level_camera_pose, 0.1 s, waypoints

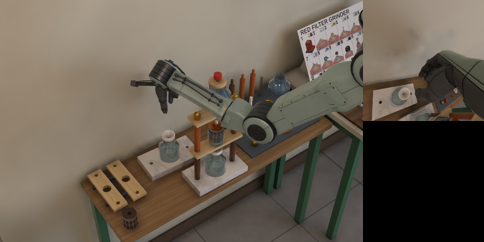R -82 1219 1399, -1 100 0, 14 0 99, 34, tips 20 29 149, 31 82 150, 8 82 150, -13 49 79. Base. Camera 1509, -2 68 73, 100 2 0
R480805600499600500514500599034t500500500i500500500m500500500r500500500 B500500500

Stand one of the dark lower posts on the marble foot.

R489786604500600500512500599028t500503500i500496500m500497499r500499500
